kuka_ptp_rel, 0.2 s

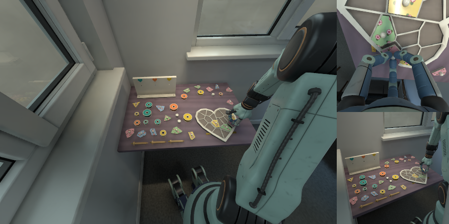R joints 49 20 116 14 37 -20, 263 -326 44, 1 -1 -100, 77 -64 1, 7, tips 0 -10 147, 10 6 147, -11 7 147. Torso joints 150. Base. Camera 53 184 632, 57 -21 -79, -35 -94 0

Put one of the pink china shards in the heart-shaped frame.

PTP_REL {A1 -0.28, A2 0.24, A3 0.52, A4 0.21, A5 -0.78, A6 -0.01}
GRIP(0.0)
